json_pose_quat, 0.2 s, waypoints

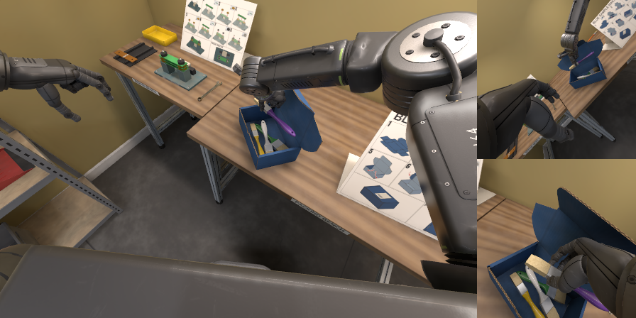R 623 -33 180, 16 14 -98, 63 -78 -1, 15, tips 10 23 104, 22 49 105, 1 51 105, -8 36 47, -18 35 43. L 393 335 354, 13 -11 -98, -76 63 -18, 60, tips 12 -3 105, 20 -75 106, 5 -76 106, -8 -34 55, -18 -33 50. Base. Head 6 57. Camera 123 10 626, 53 5 -84, 10 -99 0
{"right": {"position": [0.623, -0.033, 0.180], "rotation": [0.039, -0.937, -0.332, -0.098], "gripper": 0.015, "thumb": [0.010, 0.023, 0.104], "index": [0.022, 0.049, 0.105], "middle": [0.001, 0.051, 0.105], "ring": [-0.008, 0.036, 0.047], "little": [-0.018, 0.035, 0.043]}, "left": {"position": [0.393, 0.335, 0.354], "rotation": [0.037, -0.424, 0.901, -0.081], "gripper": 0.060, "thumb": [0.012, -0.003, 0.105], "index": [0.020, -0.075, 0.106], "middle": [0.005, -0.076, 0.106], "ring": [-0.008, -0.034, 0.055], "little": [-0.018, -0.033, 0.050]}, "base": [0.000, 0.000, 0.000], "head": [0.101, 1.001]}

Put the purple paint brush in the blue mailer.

{"right": {"position": [0.661, -0.065, 0.124], "rotation": [0.021, -0.964, -0.250, -0.082], "gripper": 0.000, "thumb": [0.015, 0.059, 0.087], "index": [0.016, 0.030, 0.095], "middle": [0.005, 0.034, 0.095]}, "left": {"rotation": [0.036, -0.424, 0.901, -0.080], "index": [0.020, -0.076, 0.106], "little": [-0.018, -0.033, 0.049]}}
